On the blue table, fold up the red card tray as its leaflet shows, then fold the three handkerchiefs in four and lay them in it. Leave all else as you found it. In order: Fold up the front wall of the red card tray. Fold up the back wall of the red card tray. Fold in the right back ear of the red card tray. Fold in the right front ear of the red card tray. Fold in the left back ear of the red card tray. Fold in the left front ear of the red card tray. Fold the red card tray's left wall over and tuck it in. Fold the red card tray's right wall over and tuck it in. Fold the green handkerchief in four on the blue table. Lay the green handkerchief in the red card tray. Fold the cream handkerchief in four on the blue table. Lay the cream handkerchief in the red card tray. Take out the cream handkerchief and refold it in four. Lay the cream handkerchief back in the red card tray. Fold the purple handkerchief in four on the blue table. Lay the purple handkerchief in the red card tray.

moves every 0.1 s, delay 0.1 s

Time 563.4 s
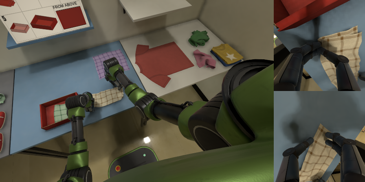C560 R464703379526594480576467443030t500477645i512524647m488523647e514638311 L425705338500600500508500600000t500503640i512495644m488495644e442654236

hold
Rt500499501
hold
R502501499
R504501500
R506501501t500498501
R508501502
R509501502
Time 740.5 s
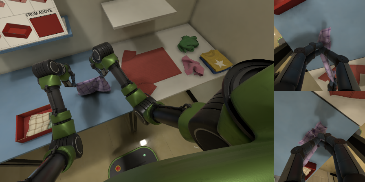C560 R446664376500600500585500447000t500493645i512504647m488503646e513640306 L405664357500600500504499600000t500507644i512500645m488500645e430643266

R511512477 L510512476
R510511480 L510511479
R508508484 L508509483
R506506488 L506506488
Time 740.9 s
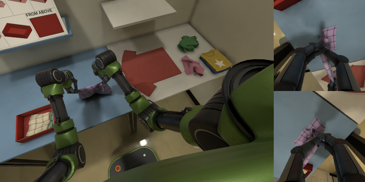C560 R449669368500600500585500447000t500493645i512504647m488503646e517645299 L408669350500600500504500600000t500507644i512500645m488500645e433647258

R503503493 L503503493
hold
hold
hold
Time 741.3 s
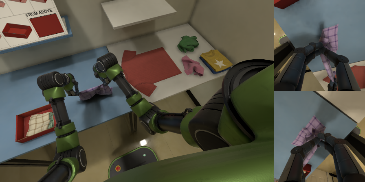C560 R450670366500600500585500447000t500493645i512504647m488503646e519646297 L409670347500600500504500600000t500507644i512500645m488500645e434648254

R502501497 L501500497
R503502494 L503502494
R505506490 L505506490
R507508486 L506508486
R509511483 L508511482
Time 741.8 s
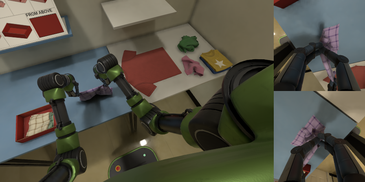C560 R451671364500600500585500447000t500493645i512504647m488503646e521647294 L410672345500600500504500600000t500507644i512500645m488500645e435650251

R510512480 L509512480
R510514479 L510514479
R510514479 L510514478
R510513479 L510513478
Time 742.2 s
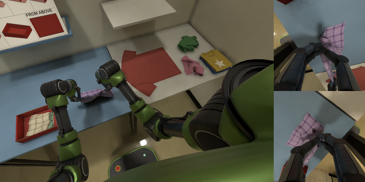C560 R454675358500600500585500447000t500493645i512504647m488503646e524650290 L413675340500600500504500600000t500507644i512500645m488500645e437651246

R510512478 L510512478
R511512477 L510512478
R511511477 L510511477
R511511477 L511510477
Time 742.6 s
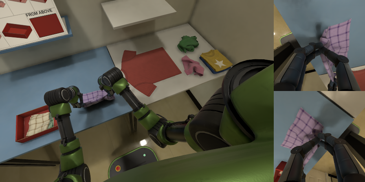C560 R458681350500600500585500447000t500493645i512504647m488503646e531653282 L416681332500600500504500600000t500507644i512500645m488500645e441654235

R511510477 L511510477
R510509478 L510509478
R509508481 L509508480
R507506485 L507506485
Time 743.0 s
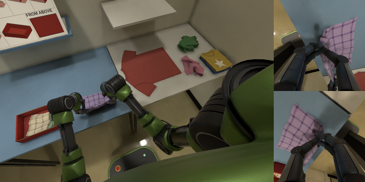C560 R461684343500600500585500447000t500493645i512504647m488503646e536654276 L420684324500600500504500600000t500507644i512500645m488500645e443655227

R505504489 L505504490
R503502494 L502502494
L501501497
hold
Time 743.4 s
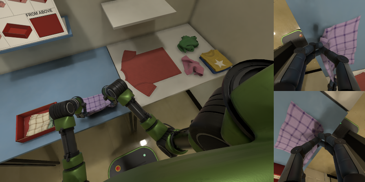C560 R462686339500600500585500447000t500493645i512504647m488503646e538654274 L421686321500600500504500600000t500507644i512500645m488500645e444655224

hold
hold
R500500500 L500499501
R500500501 L498499504
R499501504 L496498508500501500500
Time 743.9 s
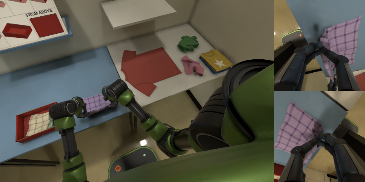C560 R462686339500600500585500447000t500493645i512504647m488503646e538654274 L421686321500600500504500600000t500507644i512500645m488500645e444655224

R498501505 L495498512
R497501507 L494498515
R496501508 L493499517500501500500
R496502509 L492499519
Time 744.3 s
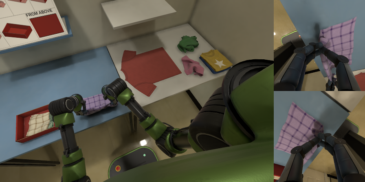C560 R461686342500600500585500447000t500493645i512504647m488503646e537654276 L419686326500600500505500600000t500507644i512500645m488500645e442654230

R496504510 L492501519500501501500
R496506511500501501500 L492504518501501501500
R495508513 L493507518501502500500
R495509513500502500500 L493510517500502500500
